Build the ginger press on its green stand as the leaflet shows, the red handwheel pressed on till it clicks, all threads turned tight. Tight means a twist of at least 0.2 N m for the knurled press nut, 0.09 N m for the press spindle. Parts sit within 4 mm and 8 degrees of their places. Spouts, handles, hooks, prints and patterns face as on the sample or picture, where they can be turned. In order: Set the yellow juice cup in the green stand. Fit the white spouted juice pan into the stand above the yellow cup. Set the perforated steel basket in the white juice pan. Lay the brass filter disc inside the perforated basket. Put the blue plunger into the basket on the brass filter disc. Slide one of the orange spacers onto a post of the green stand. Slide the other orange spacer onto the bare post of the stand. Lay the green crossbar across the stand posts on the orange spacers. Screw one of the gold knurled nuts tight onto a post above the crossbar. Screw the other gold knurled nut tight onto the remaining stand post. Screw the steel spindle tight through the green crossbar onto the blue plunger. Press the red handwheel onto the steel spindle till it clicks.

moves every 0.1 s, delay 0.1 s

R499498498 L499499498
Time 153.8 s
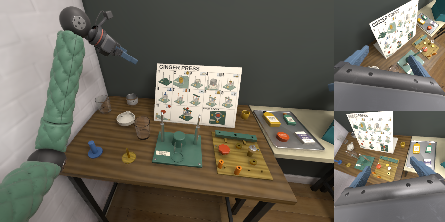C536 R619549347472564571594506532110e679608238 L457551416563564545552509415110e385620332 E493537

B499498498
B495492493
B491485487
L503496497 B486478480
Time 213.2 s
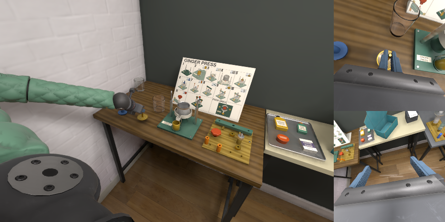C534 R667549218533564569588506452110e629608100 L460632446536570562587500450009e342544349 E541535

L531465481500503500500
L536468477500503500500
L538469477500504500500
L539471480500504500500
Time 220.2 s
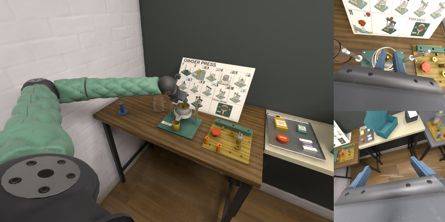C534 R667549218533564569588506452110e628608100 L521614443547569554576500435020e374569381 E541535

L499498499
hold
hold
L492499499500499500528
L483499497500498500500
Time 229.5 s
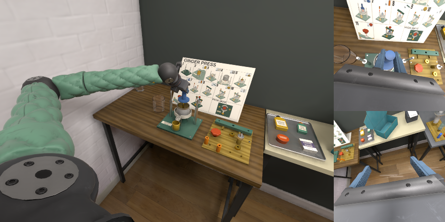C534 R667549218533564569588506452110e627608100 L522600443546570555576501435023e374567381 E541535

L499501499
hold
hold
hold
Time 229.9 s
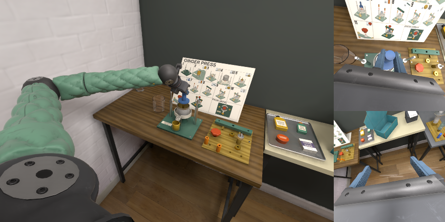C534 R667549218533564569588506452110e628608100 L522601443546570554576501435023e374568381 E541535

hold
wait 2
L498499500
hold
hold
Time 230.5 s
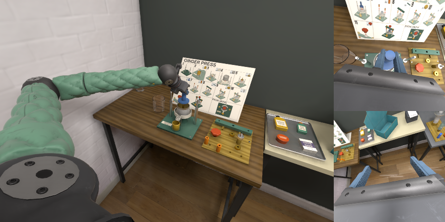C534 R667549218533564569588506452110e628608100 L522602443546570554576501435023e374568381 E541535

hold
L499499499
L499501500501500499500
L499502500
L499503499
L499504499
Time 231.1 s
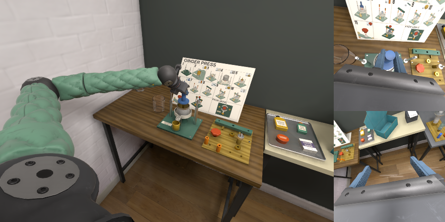C534 R667549218533564569588506452110e628608100 L522603443547569555576500435023e374568381 E541535

L499504499
L499504500
L499504499
L499504499
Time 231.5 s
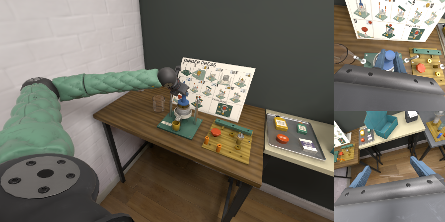C534 R667549218533564569588506452110e628608100 L522605443547569555576500435023e374568381 E541535

L499504499
L499504499
L499504499
L499504500
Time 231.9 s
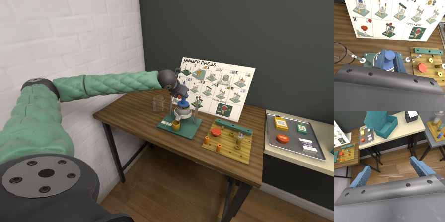C534 R667549218533564569588506452110e628608100 L522607443547569555576500435023e374569381 E541535

L499504500
L499504499
L499504499
L499504499
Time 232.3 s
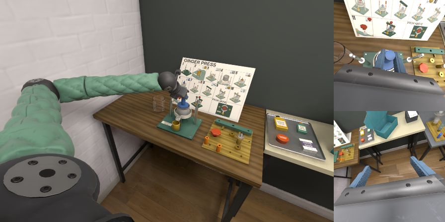C534 R667549218533564569588506452110e628608100 L522610443547569555576500435023e374569381 E541535

L499504499
L499504499
L499504499
L499504500
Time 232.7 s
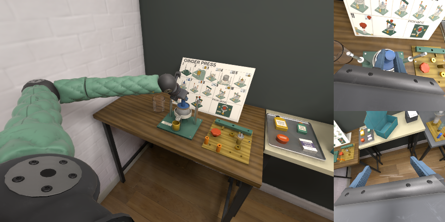C534 R667549218533564569588506452110e628608100 L522612443547569555576500435023e374570381 E541535

L499504500
L499504499
L499504499
L499505499
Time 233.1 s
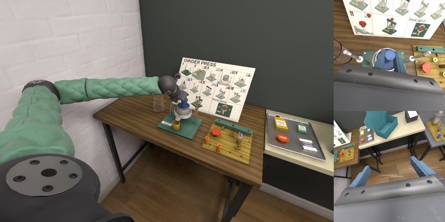C534 R667549218533564569588506452110e628608100 L522615443547569555576500435023e374571381 E541535

L499505499
L499504499
L499504499
L499504500
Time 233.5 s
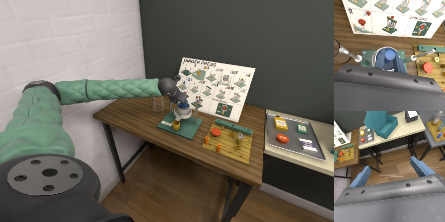C534 R667549218533564569588506452110e628608100 L522617443547569555576500435023e374571381 E541535

L499504500
L499504499
L500504499
L500504499
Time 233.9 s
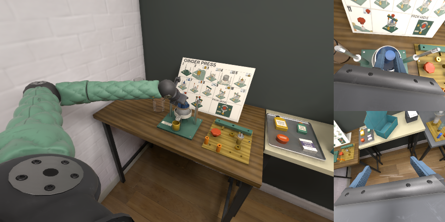C534 R667549218533564569588506452110e628608100 L521620443547569555576500435023e374572381 E541535

L499502499
L499500499
hold
hold
L499500499500500500517
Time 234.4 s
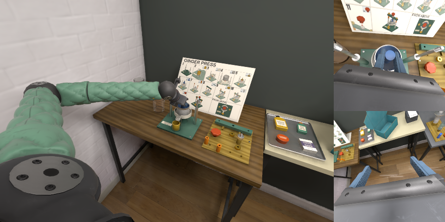C534 R667549218533564569588506452110e628608100 L522621443547569555576500435023e374572381 E541535

hold
hold
hold
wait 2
L499491499
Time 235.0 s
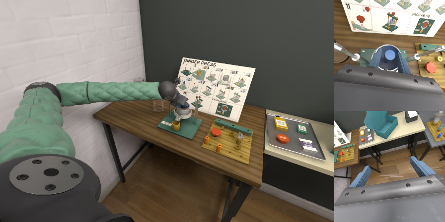C534 R667549218533564569588506452110e628608100 L522621443547569555576500435040e374572381 E541535

L499483499
L498479498
L498478498
L498482499e501494502
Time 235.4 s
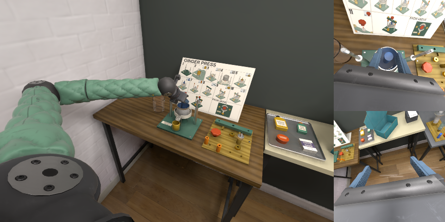C534 R667549218533564569588506452110e628608100 L521613443547569555576500435040e373570380 E541535

L499486498500502499500
L502483493500505499500
L505480486500507499500
L512491473501509499500
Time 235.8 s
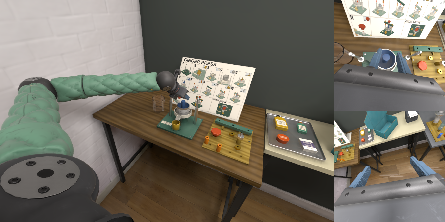C534 R667549218533564569588506452110e628608100 L522606440551569552572500430040e372567380 E541535

L519506461501511499500
L523515456501511498500
L524518456501511498500
L523518455501511498500
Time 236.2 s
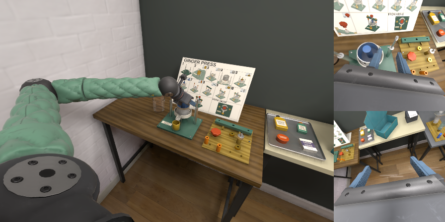C534 R667549218533564569588506452110e628608100 L532611423560567544560500420040e374570381 E541535

L522517455500510499500
L523517455500510499500e514514508
L523517456501510498500e515514508
L522517456501511498500e517517507
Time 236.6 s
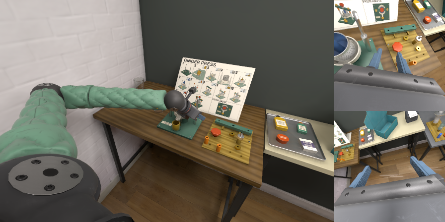C534 R667549218533564569588506452110e628608100 L542620403567565535547500412040e379576383 E541535

L522518456500511498500e519520507
L521518457500510499500e520520508
L521519459501510499500e522521508
L520520468501510498500
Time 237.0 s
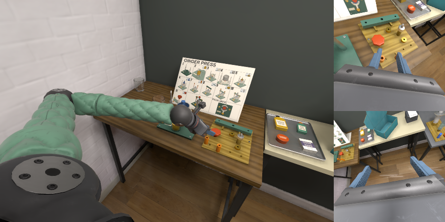C534 R667549218533564569588506452110e628608100 L552628385573563525533500405040e387584386 E541535

L516520480500508499500
L510516490500506499500
L506511496
L502507499500502500500
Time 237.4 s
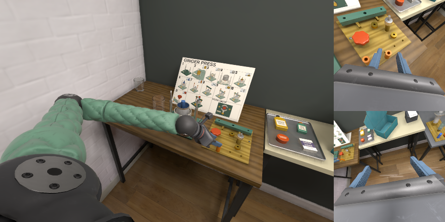C534 R667549218533564569588506452110e628608100 L557635379576562519524500403040e391590387 E541535

L500503500
L499501500
L499500500
hold
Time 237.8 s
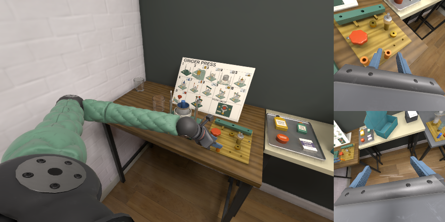C534 R667549218533564569588506452110e628608100 L558637379576562518523500403040e392590387 E541535

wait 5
L499499501
hold
hold
L498499499
L500502500
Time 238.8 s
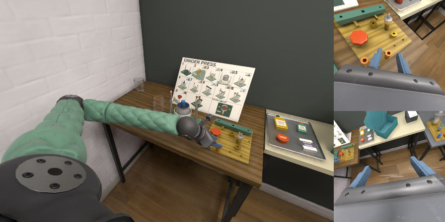C534 R667549218533564569588506452110e628608100 L558637380576562518523500403040e392590387 E541535

L503508501
L505514502
L507518502
L507517502
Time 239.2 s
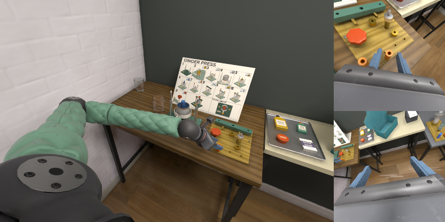C534 R667549218533564569588506452110e628608100 L560642380576562518523500403040e394594387 E541535

L505513502e509507502
L503507501501500499500
L501503500
L500502500
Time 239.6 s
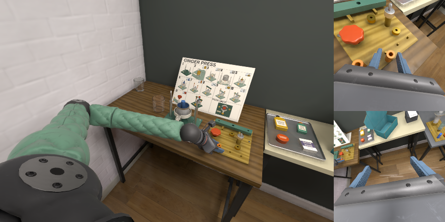C534 R667549218533564569588506452110e627608100 L562647381577562518523500403040e396597387 E541535

hold
hold
hold
L498499500500500500473
hold
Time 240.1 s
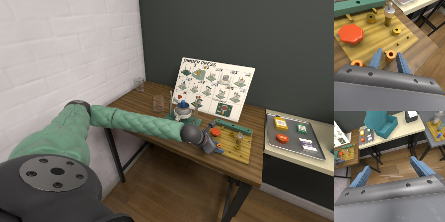C534 R667549218533564569588506452110e628608100 L562647381576562518523500403040e396597387 E541535

hold
hold
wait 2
L499498499500500500494
hold
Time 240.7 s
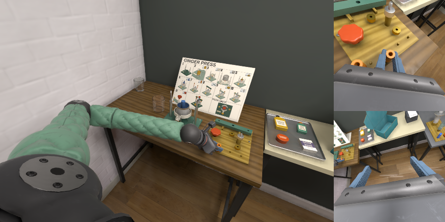C534 R667549218533564569588506452110e628608100 L562647381576562518523500403018e396597387 E541535

L499499500
hold
hold
L498492500
L498486500
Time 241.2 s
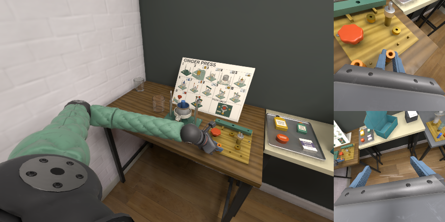C534 R667549218533564569588506452110e628608100 L562647381576562518523500403018e396597388 E541535

L499486500
L499487500
L498480502500498500500
L496471506500495500500e500489504
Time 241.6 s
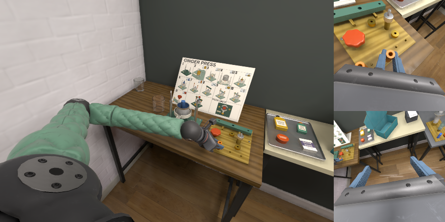C534 R667549218533564569588506452110e628608100 L562641381576562519523500403018e396594388 E541535

L491465517500494500500
L486462530500493500500
L482463538500492499500
L481464540500492499500
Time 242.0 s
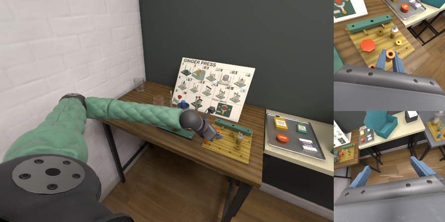C534 R667549218533564569588506452110e627608100 L558627390574562526533500405018e391586388 E541535

L481464542500492500500
L481465540500492500500e490480499
L481464541501492500500e490480499
L481464541501492500500e491484498
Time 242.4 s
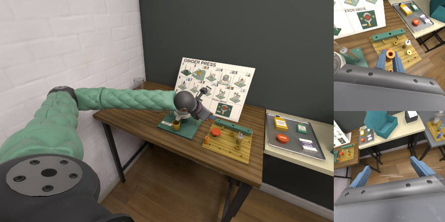C534 R667549218533564569588506452110e628608100 L551611408571562534544500410018e385576387 E541535

L481463541500492500500e495485499
L481466540500492500500
L483471535501492500500
L486478529501493500500
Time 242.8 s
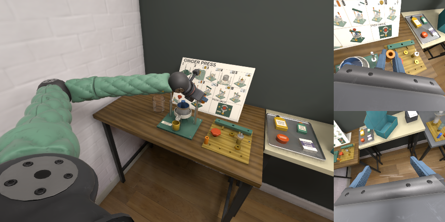C534 R667549218533564569588506452110e628608100 L543597426566562542554500416018e382570386 E541535

L490492519500495500500
L494503510500496499500
L497507503
L498505500500499500500
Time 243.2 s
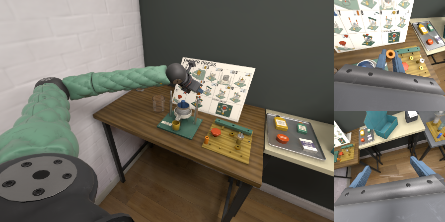C534 R667549218533564569588506452110e628608100 L540595433563562547560500420018e381570385 E541535

L499501500
hold
L499499499
hold
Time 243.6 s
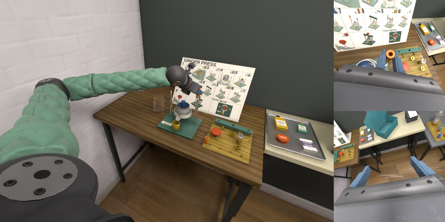C534 R667549218533564569588506452110e628608100 L540596433563562547560500420018e381571386 E541535

hold
hold
L500498499
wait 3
L499500499
L499501500
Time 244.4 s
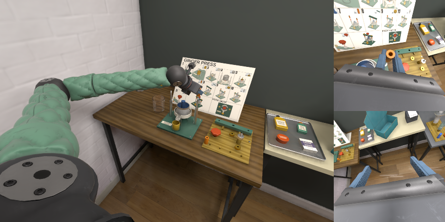C534 R667549218533564569588506452110e628608100 L540596433563562547560500420018e381571386 E541535

L500502500
L500503500
L499504499
L499504499
